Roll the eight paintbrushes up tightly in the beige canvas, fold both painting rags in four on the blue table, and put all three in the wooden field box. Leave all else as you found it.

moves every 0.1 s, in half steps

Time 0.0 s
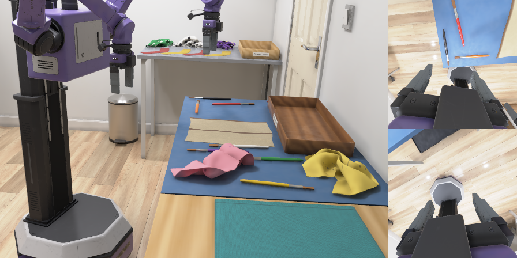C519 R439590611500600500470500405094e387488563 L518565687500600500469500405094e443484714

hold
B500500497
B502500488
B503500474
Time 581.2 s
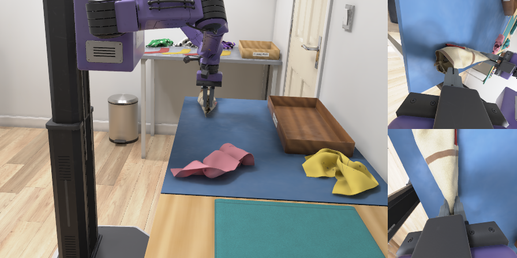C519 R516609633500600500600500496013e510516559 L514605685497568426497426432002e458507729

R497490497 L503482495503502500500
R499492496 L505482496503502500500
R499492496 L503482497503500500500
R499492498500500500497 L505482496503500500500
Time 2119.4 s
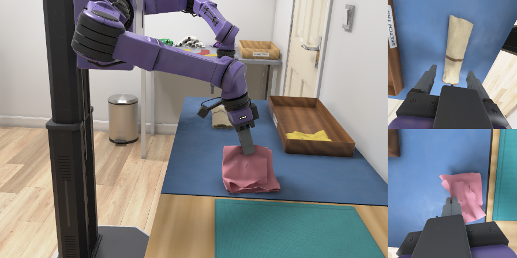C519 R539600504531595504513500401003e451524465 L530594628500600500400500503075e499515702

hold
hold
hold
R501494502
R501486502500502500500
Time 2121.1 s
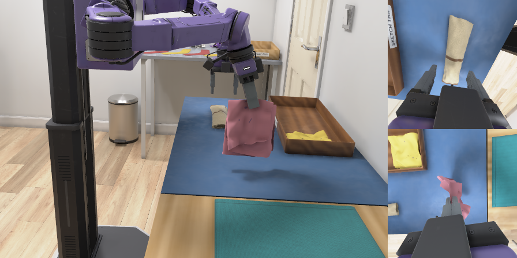C519 R542573518531595501504500400003e459524466 L530594628500600500400500503075e499515702

R521476572500506500500
R520480575500506500500
R520486575500506500500
R523488575500506500500
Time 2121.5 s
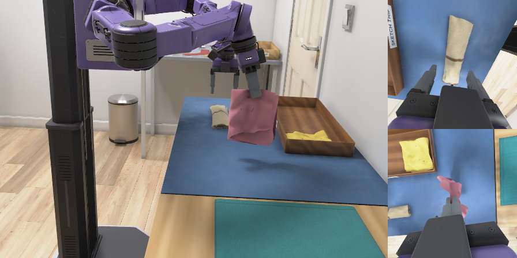C519 R545569531531595500501500400003e471528471 L530594628500600500400500503075e499515702

R523488575e574518542
R523490575500504500500e571518545
R523492575500504500500e566516546
R523494572e563508548
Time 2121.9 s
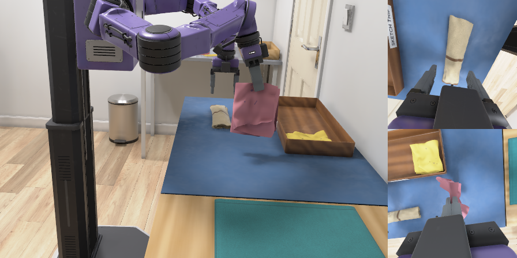C519 R549567544530595499498500400003e483531478 L531594628500600500400500503075e499515702

R522496565500504497500e554504543
R519498555e543502537
R513498539e531502529
R507500526500502500500e520502520
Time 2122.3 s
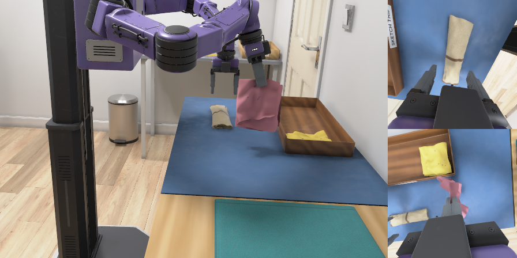C519 R553567553531595499496500400003e491532485 L530594628500600500400500503075e499515702

R503498513
hold
hold
hold
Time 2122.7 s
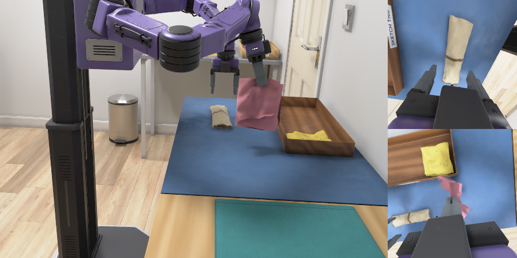C519 R553567555531595498496500400003e492532486 L530594628500600500400500503075e499515702

R500500500
hold
hold
hold
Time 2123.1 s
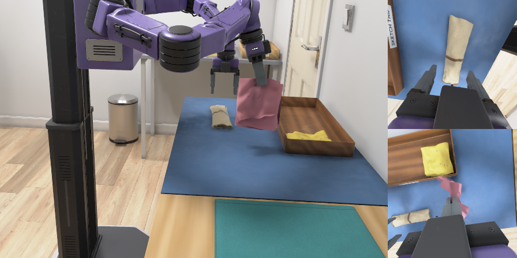C519 R553567555531595498496500400003e492532486 L530594628500600500400500503075e499515702

hold
hold
hold
hold
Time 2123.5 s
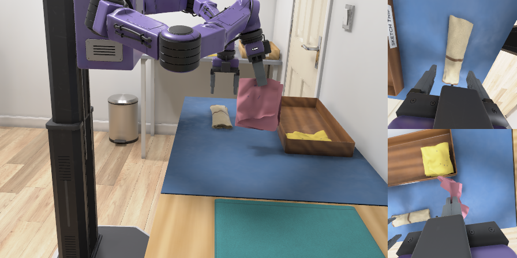C519 R553567555531595498496500400003e492532486 L530594628500600500400500503075e499515702

R503498500
R506496500
R511494504
R518490506
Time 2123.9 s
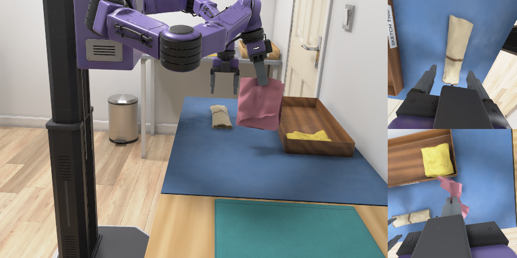C519 R554566555531595498496500400003e493532487 L530594628500600500400500503075e499515702

R525488507
R532486509
R540484510e524502527
R547482512
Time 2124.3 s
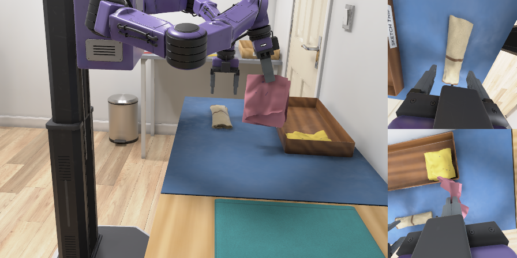C519 R560564557531595498496500400003e496531490 L530594628500600500400500503075e499515702

R552484511
R555486508
R555490505
R556494504
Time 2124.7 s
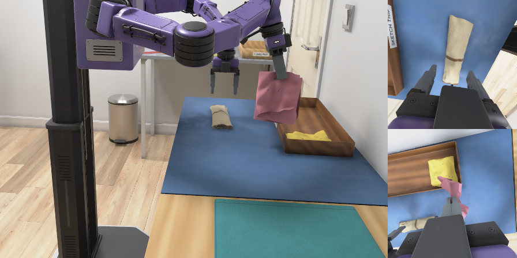C519 R569562558531595498496500400003e500530496 L530594628500600500400500503075e499515702

R556496504e522504534
R558500503e522508537
R557502501
R557504501
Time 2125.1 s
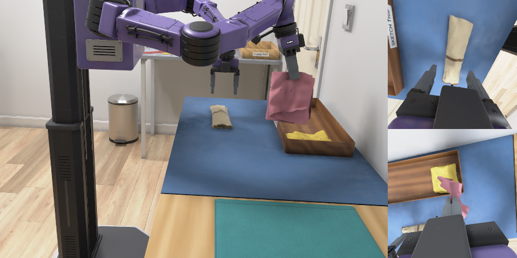C519 R579562559530595498496500400003e504531502 L530594628500600500400500503075e499515702

R557502501
R557504501
R555506500e519500540
R555510500e518502542
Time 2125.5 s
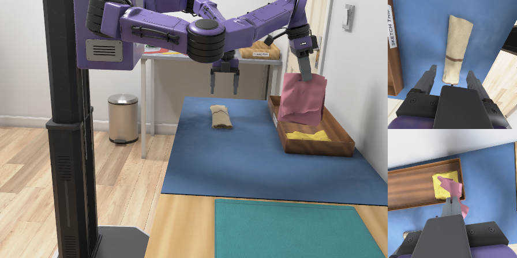C519 R589563559530595498496500400003e507530508 L530594628500600500400500503075e499515702

R552516499e514506541
R547526499
R537538500
R527548500
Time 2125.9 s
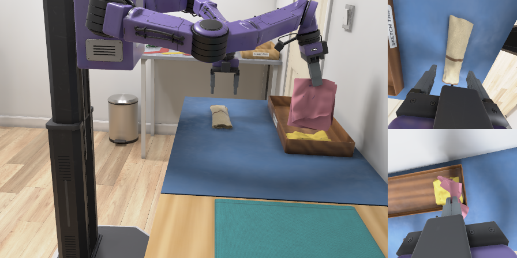C519 R596567559531595498496500400003e510530515 L530594628500600500400500503075e499515702

R518554503
R510556505
R505554512e501522513
R501550520e500522516
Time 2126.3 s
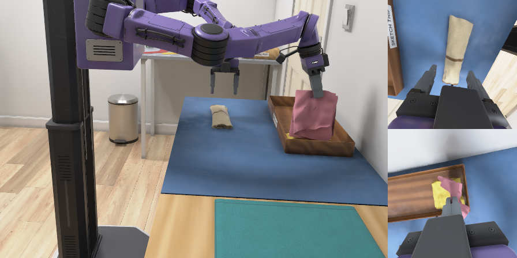C519 R598577561531595498496500400003e510533518 L530594628500600500400500503075e499515702

R502544530e503520524
R502538538e505516530
R503532546e506514537
R502528548
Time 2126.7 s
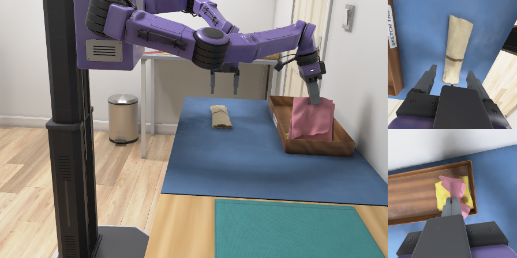C519 R599583567531595498496500400003e510536522 L530594628500600500400500503075e499515702

R502522548
R503518543
R502512536
R500510527
